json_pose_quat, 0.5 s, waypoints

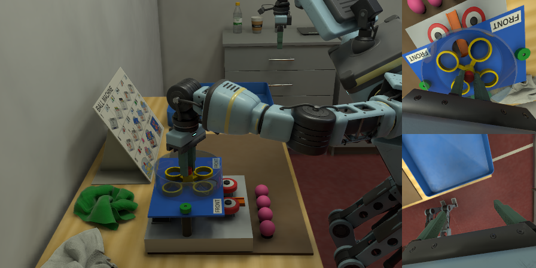R 378 -487 291, 0 0 -100, 0 -100 0, 110. L 619 407 164, 1 0 -100, 42 91 0, 21. Base. Camera 413 1373 728, 15 -89 -42, -99 -16 -3
{"right": {"position": [0.378, -0.487, 0.291], "rotation": [0.001, -1.000, 0.000, 0.001], "gripper": 0.110}, "left": {"position": [0.619, 0.407, 0.164], "rotation": [0.006, 0.214, 0.977, 0.000], "gripper": 0.021}, "base": [0.000, 0.000, 0.000]}

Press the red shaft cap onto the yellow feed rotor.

{"right": {"position": [0.380, -0.486, 0.291], "rotation": [0.001, -1.000, 0.000, 0.000]}, "left": {"position": [0.619, 0.408, 0.139], "rotation": [-0.001, 0.214, 0.977, -0.002], "gripper": 0.012}}
